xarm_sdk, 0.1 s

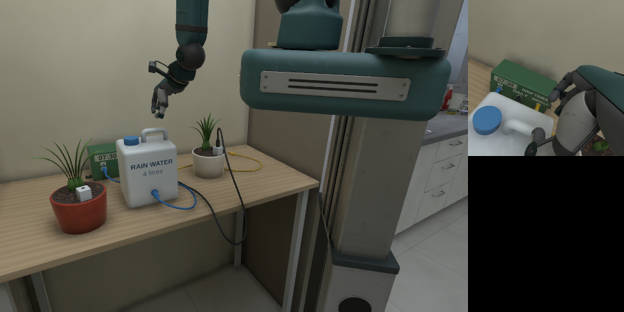R 467 -220 267, 29 16 -94, 57 -82 3, 30, tips 16 16 107, 17 77 108, 6 44 73. Base. Camera 86 575 466, 15 -92 -35, -98 -17 4
arm.set_servo_cartesian([466.6, -219.6, 266.6, 178.0, -19.3, 35.7])
arm.set_gripper_position(263)
arm.move_thumb(16.0, 15.9, 106.9)
arm.move_index(16.6, 77.5, 107.6)
arm.move_middle(6.5, 43.8, 72.7)
base.move(0.0, 0.0, 0.0)

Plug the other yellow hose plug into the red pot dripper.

arm.set_servo_cartesian([433.3, -254.5, 281.6, 177.6, -20.2, 29.3])
arm.set_gripper_position(262)
arm.move_thumb(16.0, 16.8, 107.1)
arm.move_index(15.6, 77.5, 107.7)
arm.move_middle(6.5, 44.0, 73.2)
base.move(0.1, 0.0, 0.0)
